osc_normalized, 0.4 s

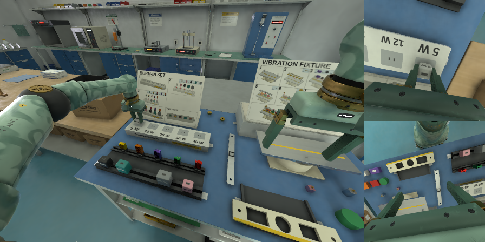R 413 -175 238, 0 0 -100, 0 100 0, 110. L 620 410 28, 1 0 -100, -1 100 0, 29. Base. Camera 175 24 456, 74 22 -63, 28 -96 0

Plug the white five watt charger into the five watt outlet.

[0.000, 0.000, 0.000, 0.000, 0.000, 0.000, -1.00, 0.006, 0.000, -0.056, 0.000, 0.000, 0.000, 0.99, 0.000, 0.000, 0.000]
